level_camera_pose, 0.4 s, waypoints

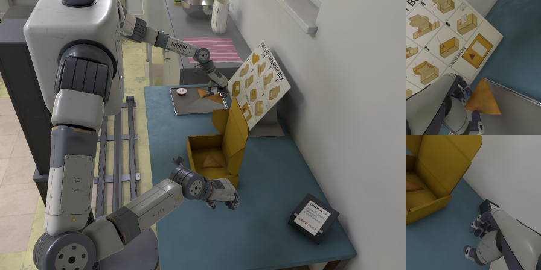R 117 828 614, 12 99 7, 87 -14 47, 28, tips 15 25 124, 21 68 125, 4 69 125, -13 69 121, -27 71 109. L 143 917 1304, 0 100 1, -95 0 31, 21, tips 17 -22 106, 17 -71 107, 6 -44 66, -10 -42 59, -22 -41 53. Base. Camera 1761, 5 67 74, 100 -8 0
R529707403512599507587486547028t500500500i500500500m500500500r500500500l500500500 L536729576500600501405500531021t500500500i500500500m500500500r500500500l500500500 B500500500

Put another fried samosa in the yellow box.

R529707403512599507587486547027 L527722557500600500402500517006t501496499i501505499m500499499l500500499
